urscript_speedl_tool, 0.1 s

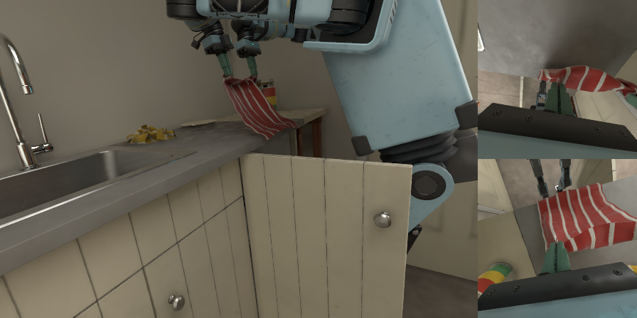R 71 -64 1081, 13 97 -20, -60 -8 -79, 2. L -31 -67 937, 23 97 -5, 57 -9 82, 2. Base. Camera 1064, -3 26 96, 99 12 0

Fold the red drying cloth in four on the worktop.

speedl(in_tool([-0.120, -0.008, 0.026, -0.03, -0.17, -0.02]), a=5) # right
rq_move(252) # right
speedl(in_tool([0.122, 0.000, 0.021, -0.02, 0.16, -0.02]), a=5) # left
rq_move(255) # left
set_base([0.000, 0.000, 0.00])
